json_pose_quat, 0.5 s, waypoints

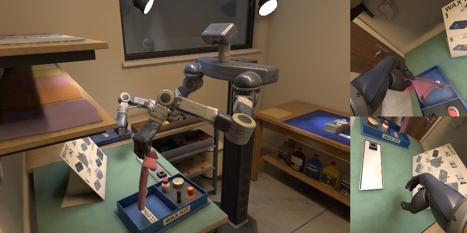R 506 -341 939, 0 0 -100, 61 79 0, 40, tips 15 19 125, 24 74 126, 6 75 126, -10 40 66, -22 39 60. L 615 189 1094, 0 1 -100, -99 -15 0, 0, tips 5 -38 123, 23 -45 124, 10 -55 127, -10 -43 56, -22 -42 51. Base. Camera 955 988 1576, -49 -80 -35, -85 53 -3
{"right": {"position": [0.506, -0.341, 0.939], "rotation": [0.001, -0.321, -0.947, 0.000], "gripper": 0.040, "thumb": [0.015, 0.019, 0.125], "index": [0.024, 0.074, 0.126], "middle": [0.006, 0.075, 0.126], "ring": [-0.010, 0.040, 0.066], "little": [-0.022, 0.039, 0.060]}, "left": {"position": [0.615, 0.189, 1.094], "rotation": [0.002, -0.759, 0.651, 0.001], "gripper": 0.000, "thumb": [0.005, -0.038, 0.123], "index": [0.023, -0.045, 0.124], "middle": [0.010, -0.055, 0.127], "ring": [-0.010, -0.043, 0.056], "little": [-0.022, -0.042, 0.051]}, "base": [0.000, 0.000, 0.000]}

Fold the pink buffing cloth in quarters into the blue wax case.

{"right": {"position": [0.494, -0.353, 0.947], "rotation": [0.001, -0.340, -0.940, -0.001], "ring": [-0.010, 0.040, 0.065], "little": [-0.021, 0.039, 0.060]}, "left": {"position": [0.605, 0.136, 1.124], "rotation": [-0.001, -0.686, 0.728, 0.000], "thumb": [0.017, -0.062, 0.114], "index": [0.021, -0.039, 0.121], "middle": [0.006, -0.040, 0.119], "little": [-0.021, -0.041, 0.051]}}
